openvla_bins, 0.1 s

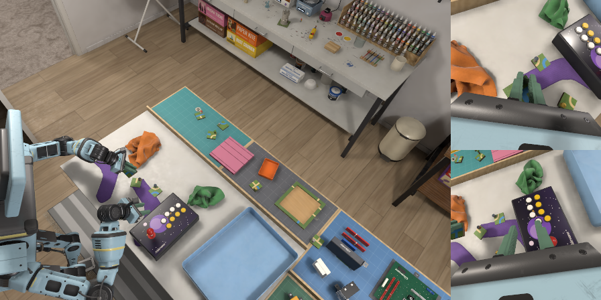R -372 270 1474, 46 8 89, 66 64 -39, 36. L -487 104 1701, 62 43 66, 2 83 -56, 12. Base. Camera 1624, 5 -56 -83

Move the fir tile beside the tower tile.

128 128 128 128 128 128 84 128 128 128 128 128 128 0 133 138 124
